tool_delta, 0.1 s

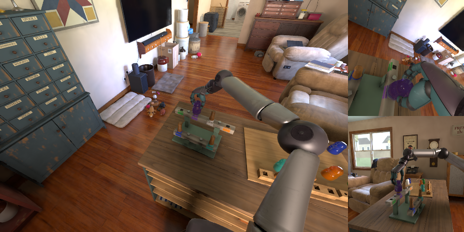R 138 503 630, 1 100 1, -66 0 75, 42, tips 15 17 125, 24 74 125, 6 74 125, -10 40 65, -21 39 59. Base. Camera 735, 0 69 72, 100 0 0

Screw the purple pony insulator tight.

R501500500500500557483t505543483i497479494m499480493r500500497l501500498 B500500500
